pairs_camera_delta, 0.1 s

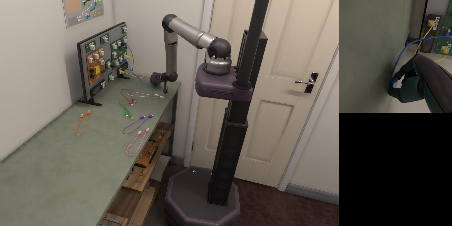R -100 -222 1852, 0 10 100, -99 -13 1, 2, tips 14 35 125, 16 60 126, 6 44 74, -10 41 66, -22 39 59. Base. Camera 1667, 7 -84 -53

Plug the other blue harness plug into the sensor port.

position x=+0 y=-5 z=-3 rotation rx=-0.2 ry=+0.0 rz=+0.0 grip=-2 thumb thumb_x=+2 thumb_y=+12 thumb_z=-5 index index_x=+2 index_y=-11 index_z=-5 middle middle_x=+0 middle_y=+0 middle_z=-3 ring ring_x=+0 ring_y=+0 ring_z=-3 little little_x=+1 little_y=+0 little_z=-3 | base forward=+0 left=+0 turn_left=+0.0
